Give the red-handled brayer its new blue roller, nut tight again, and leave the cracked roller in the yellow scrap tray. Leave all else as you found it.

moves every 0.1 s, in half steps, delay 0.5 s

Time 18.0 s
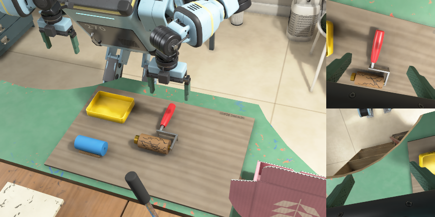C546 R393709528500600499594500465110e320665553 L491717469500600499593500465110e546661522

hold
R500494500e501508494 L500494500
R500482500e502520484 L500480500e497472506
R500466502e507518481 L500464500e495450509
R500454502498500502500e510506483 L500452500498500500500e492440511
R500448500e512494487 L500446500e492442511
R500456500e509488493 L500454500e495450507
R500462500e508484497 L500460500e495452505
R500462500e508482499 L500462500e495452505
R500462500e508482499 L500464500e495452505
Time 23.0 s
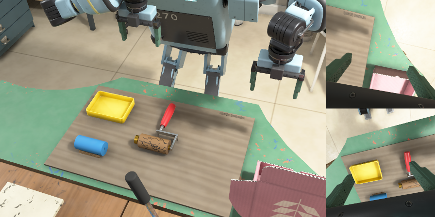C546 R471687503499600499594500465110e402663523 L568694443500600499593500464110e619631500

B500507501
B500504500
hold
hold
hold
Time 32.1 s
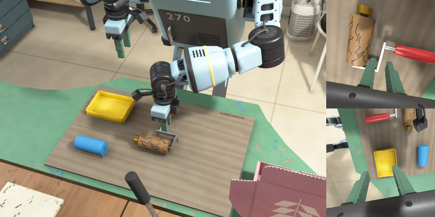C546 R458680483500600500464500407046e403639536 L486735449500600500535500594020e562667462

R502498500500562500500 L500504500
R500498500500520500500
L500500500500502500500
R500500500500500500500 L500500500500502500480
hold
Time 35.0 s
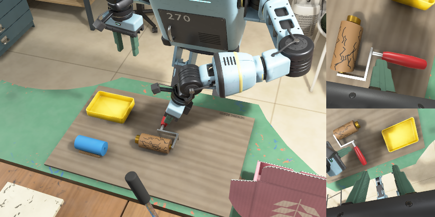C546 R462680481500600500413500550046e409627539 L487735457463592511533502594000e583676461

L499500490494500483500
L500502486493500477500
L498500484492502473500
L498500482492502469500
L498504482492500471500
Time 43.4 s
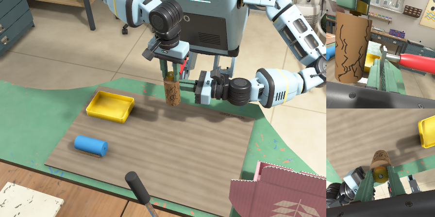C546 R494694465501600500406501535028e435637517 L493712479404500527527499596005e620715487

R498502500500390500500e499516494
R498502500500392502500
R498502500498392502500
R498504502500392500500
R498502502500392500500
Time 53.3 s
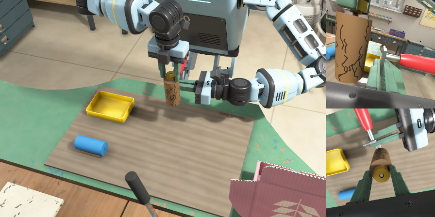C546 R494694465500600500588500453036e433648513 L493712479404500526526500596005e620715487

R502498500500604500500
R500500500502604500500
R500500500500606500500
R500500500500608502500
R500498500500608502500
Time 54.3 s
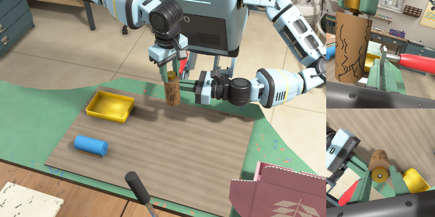C546 R494694465500600500417500444036e435639516 L493712479404500526526500596005e620715487

R500498500502610500500
R502500500500608500500e517470512
R502500500500608500500
R500498500500608500500
R500500500502608500500
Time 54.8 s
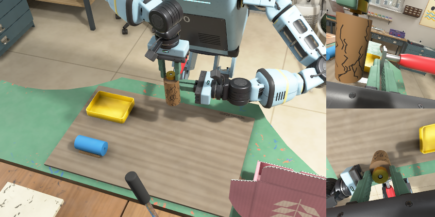C546 R494694465500600500410500543036e437634518 L493712479404500526526500596005e620715487

R502498500502598500464
R500498500500524500500
R498500500498440500500
R498500500500400500500
R498500500500392500500
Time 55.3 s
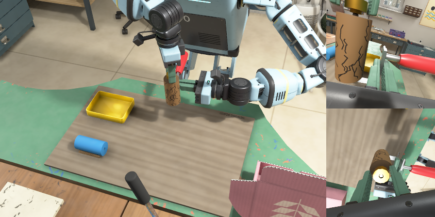C546 R494694465500600500492500600036e441627521 L493712479404500526526500596005e620715487

R498500500498392500500
R498500500498390500500e487518492
R498500500498390500500
R500502500498392500500
R500502502500392500500
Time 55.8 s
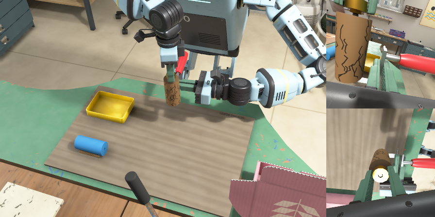C546 R494694465500600501490499599028e441628521 L493712479404500526526499596005e620715487

R500500502500392500500
R498502502500392502500
R498502502500392502500
R498502502500392502500
R498502502500390502500e501512494
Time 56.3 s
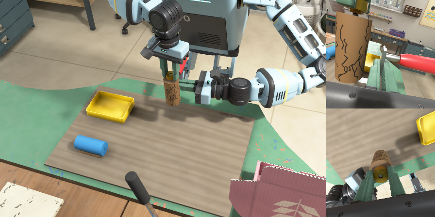C546 R494694465501600500409501541027e437634518 L493712479404500526526499596005e620715487

R498502502499390504500
R498502502499392504500
R498502500499392504500
R496504499500392502500
R498502500498392502500
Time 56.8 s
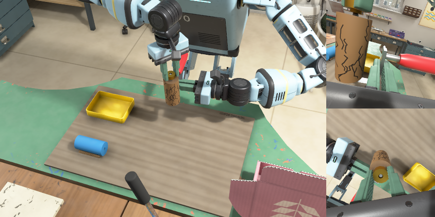C546 R494693465502600500418501442027e434641516 L493712479404500527527500596005e620716487

R498502500498390502500
R498502500500390502500
R498502500500392502500e501508496
R498502500500392500500
R498502502500390502500 L502496502498500502500
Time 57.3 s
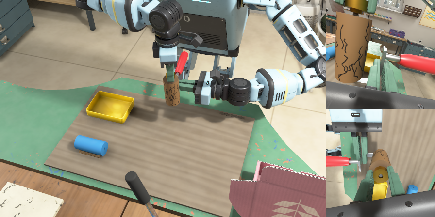C546 R494693465501600501509501400027e433646514 L493712479404501527527499596005e620715487

R498502502500392502500
R498502500500392502500
R498502500500390502500
R498502500499396504500e504504499
R498502500499434504500
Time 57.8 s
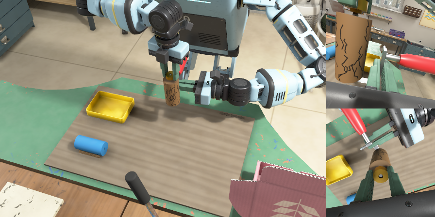C546 R494693465501600500591499458027e433650513 L493712479404500527527499596005e620715487

R498502500499476504500
hold
hold
R498502500499546504510
R498502500499594504509
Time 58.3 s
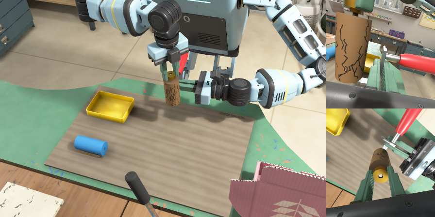C546 R494693465502600500583498556027e433654512 L493712479404500527527499596005e620716487

R500500500499610504500 L500498500
R502500500502610502500
R502498500502608502500e503482504
R500498502500608502500
R500500502500608502500
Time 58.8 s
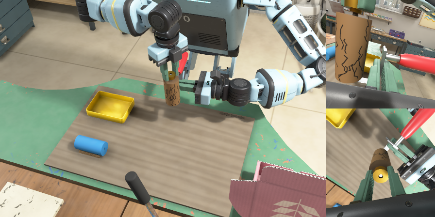C546 R494693465501600500584499553034e433654512 L493712479404500527527500596005e620716487

R500502500500608500500
R502500500500608500500
R502498500500610500500e503478506
R500498500500610502500
R500498500500608502500
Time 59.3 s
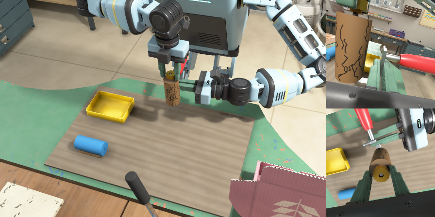C546 R494693465500600500589500454036e433649513 L493712479404500527527500596005e620715487

R500498500500608500500
R500500500500608500500
R500500500500608500500
R500500500500608500500e505474509
R502498500500608500500
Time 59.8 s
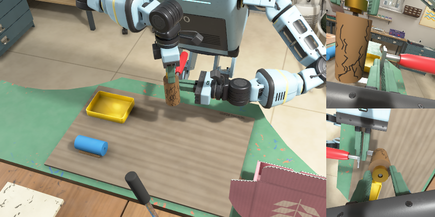C546 R494694465500600500504500400036e434645514 L493712479404500527527500596005e620716487

R502498502500608502500
R500502500500610502500
R500500500500610500500
R500498500500608500500
R500498500500608500500
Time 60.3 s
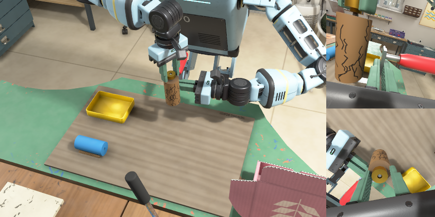C546 R494694465500600500416500446036e434640516 L493712479404500527527500596005e620716487

R500498500500608500500e515470512
R502500500502608500500
R502500500502608500500
R500500500500608500500
R500498500500610500500
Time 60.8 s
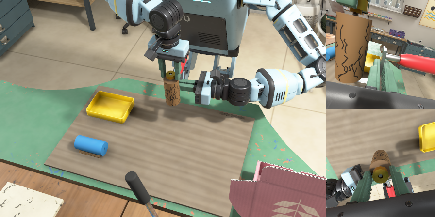C546 R494694465500600500411500545036e437634518 L493712479404500527527500596005e620715487

R502498502500594500464
R500498502500516500500
R500500500500434500500
R498502500500398500500
R498500500500390500500e485522490
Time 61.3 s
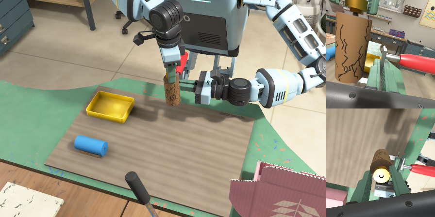C546 R494694465500600500494500600036e441627521 L493712479404500527527500596005e620715487

R498500500500390500500
R500500500498392500500
R498502500498392500500
R500502500500390500500
R500502500500390500500
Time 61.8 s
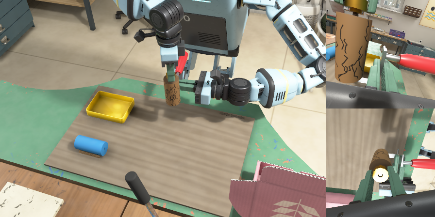C546 R494694465500600500488500599028e440628520 L493712479404500526526500596005e620715487

R500502502500392500500
R498502502500392500500e495520491
R498502502500390502500
R498502502500390502500
R498502502499392504500
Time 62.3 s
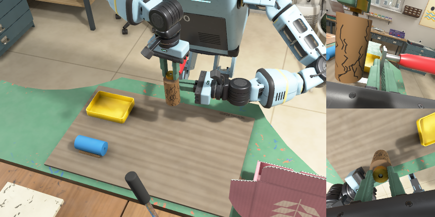C546 R494693465500600500408500539027e436635518 L493712479404500526526499596005e620715488

R498504500499392504500
R498502500500392502500e503512494
R498504500500392502500
R498502502498390502500
R498502500498390502500
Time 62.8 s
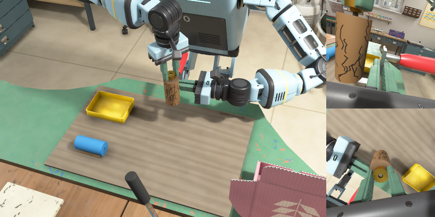C546 R494693465502600500420501440027e434641516 L493712479404500527527500596005e620716487

R498504500498392502500
R498502500498392502500
R498502500498392502500e501506496
R498502500500390502500
R498502500500390502500
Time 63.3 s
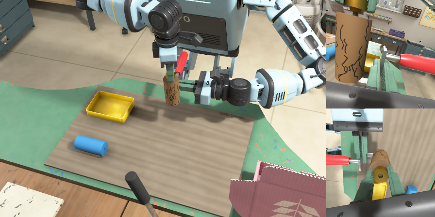C546 R494693465501600501512500401027e433646514 L493712479404500527527500596005e620716487

R498502500500392502500
R498500502500392502500
R498500502500392502500
R498500500500398502500
R498502500499436504500
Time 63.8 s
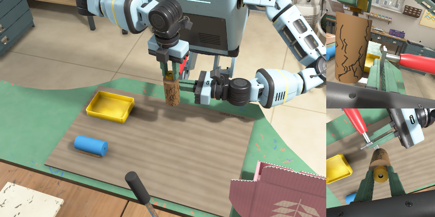C546 R494693465501600500592499460027e433650513 L493712479404500527527499596005e620716487

R498502500499478504500
hold
hold
R498502500499546504510e502488502
R500502500499592504509
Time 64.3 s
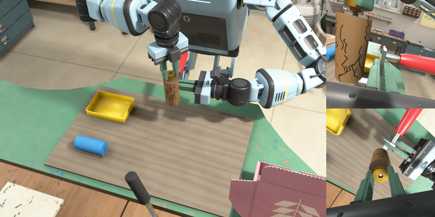C546 R494692465502600500582498557027e433654512 L493712479404500527527500596005e620716487

R500500502499606504500
R502500502500606502500
R500498500500606502500
R500498500500604500500e501480504
R500500500500606500500
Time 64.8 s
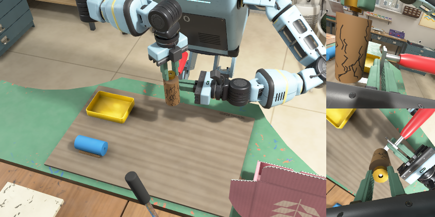C546 R494693465501600501584499554033e433654512 L493712479404500527527500596005e620716487

R500500500500606500500
R500502500502606500500
R502498500500606500500
R502500500500606502500
R500500500500604502500
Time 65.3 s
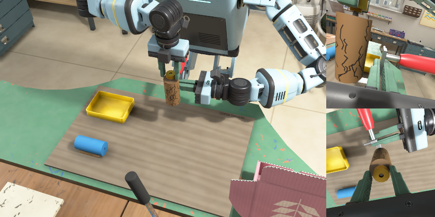C546 R494693465500600500590500457036e433650513 L493712479404500527527500596005e620715487

R500500500500604500500e503478506
R500498500500606500500
R500498502500606500500
R502500502500606500500
R500500500500606500500
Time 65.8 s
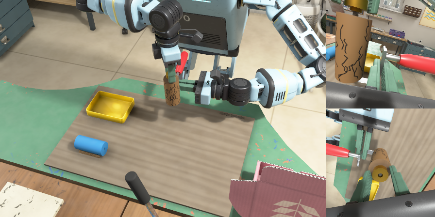C546 R494693465500600500511500401036e433646514 L493712479404500527527500596005e620715487

R500500500500604502500
R500500500502604502500e511474510
R502500500500590500464
R500498500500516500500
R498500500500436500500
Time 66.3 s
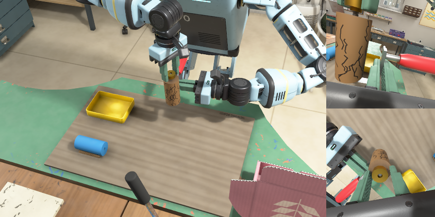C546 R494693465500600500421500438036e434641515 L493712479404500527527500596005e620715487

R498502500500400500500
R498500500500392500500
R498500502500392500500
R498502502500392500500
R498502500500392502500e501514494
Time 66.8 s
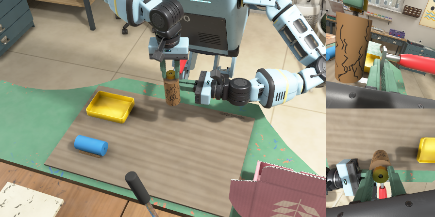C546 R494693465500600500400500505028e436637517 L493712479404500527527500596005e620715487

R498502500500392502500
R498500500500392502500
R498502502500392502500
R498500500498394502500
R498502500500394502500
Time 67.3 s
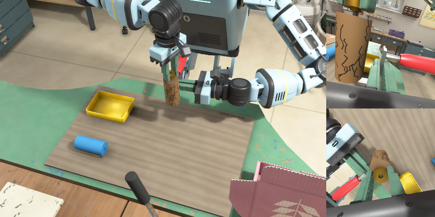C546 R494693465501600500442501418027e433643515 L493712479404500527527500596005e620716487

R498500500500392502500e503508496
R498500500500392500500
R498498502500394502500
R500498500500394502500
R500498500500392500500
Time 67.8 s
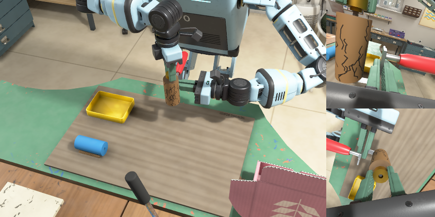C546 R494693465501600500540500408027e433648513 L493712479404500527527500596005e620715487

R500500500500392498500
R500498500498392498500e500504498
R500498500498400500500
R500498500500438500500
hold
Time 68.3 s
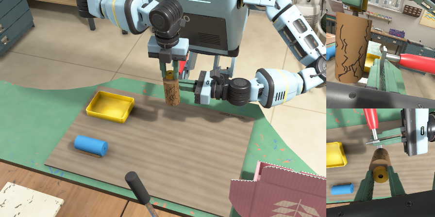C546 R494693465500600500599500487027e433651512 L493712479404501527527500596005e620715487

hold
hold
R500498500500542502500
R500498500500584502500
R500500500498598500500
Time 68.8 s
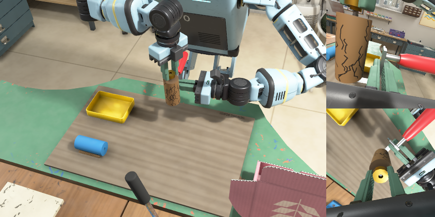C546 R494692465500600500573500568027e433653511 L493712479404500527527500596005e620715487

R498500500498598500500
R498498500500600502500
R500498500502600502500e501484504
R500498500500598500500
R500500500500598502500
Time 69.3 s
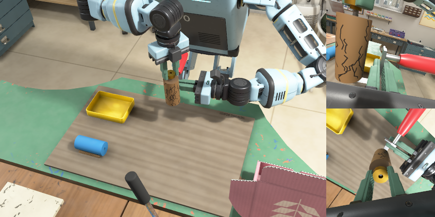C546 R494692465500600501590500543027e434653512 L493712479404500527527500596005e620715487

R498498500500600502500
R500500500500600500500
R500498500500598500500e499482506
R500498500500598502500
R500498500500600502500
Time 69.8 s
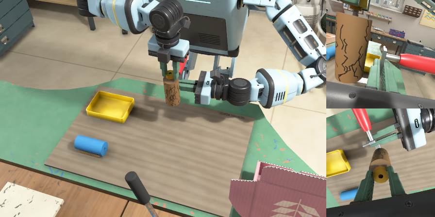C546 R494693465500600500588500452027e433650513 L493712479404500527527500596005e620716487

R500500500500594502500
R500494500500562500500
R500488500500528500500
R498480500500522500500
R494476499500526500500
